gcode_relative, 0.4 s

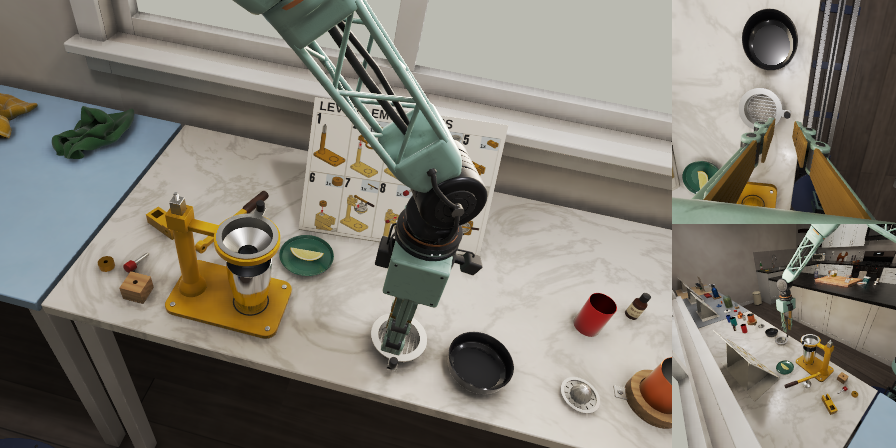R 384 -810 125, 0 2 -100, -100 3 0, 36. Base. Camera -138 -768 879, 70 11 -71, 23 -97 8

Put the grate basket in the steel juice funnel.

G91 G1 X-4.1 Y-9.5 Z-9.2
